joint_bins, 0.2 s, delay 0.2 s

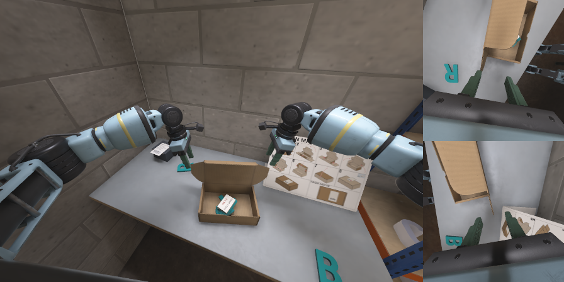R joints 95 31 -86 72 92 -85 -52, 563 -190 258, 4 14 -99, 100 5 5, 50. L joints 89 34 -79 84 92 -86 -38, 513 151 252, -1 -24 -97, -100 -5 2, 52. Torso joints 519. Base. Camera 95 10 660, 81 9 -58, 11 -99 0

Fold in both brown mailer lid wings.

127 128 129 123 131 127 124 116 129 123 128 118 128 126 123 120 128 128 128 128
